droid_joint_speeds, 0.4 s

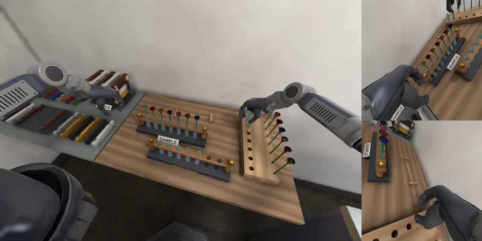R joints 33 88 -95 57 110 -51 -32, 651 -156 144, 0 0 -100, 67 75 0, 27, tips 15 26 124, 24 68 125, 6 67 125, -10 40 66, -21 39 59. L joints 91 97 -87 94 113 -58 -26, 450 410 228, 0 0 -100, -91 42 0, 32, tips 14 -23 124, 24 -70 125, 6 -70 125, -10 -40 66, -22 -39 59. Torso joints 550. Base. Camera 110 23 632, 66 19 -73, 27 -96 0

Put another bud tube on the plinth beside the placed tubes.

[-0.32, -0.09, 0.26, -0.94, 0.16, -0.35, -0.67, 0.72, 0.000, 0.000, 0.000, 0.000, 0.000, 0.000, 0.000, 0.000, 0.000, 0.000, 0.000, 0.000, 0.000, 0.000, 0.000, 0.01, 0.00, 0.00, 0.01, 0.00, 0.00, 0.00, 0.67, 0.000, 0.000, 0.000, 0.000, 0.000, 0.000, 0.000, 0.000, 0.000, 0.000, 0.000, 0.000, 0.000, 0.000, 0.000, 0.000, 0.000, 0.000, 0.000]
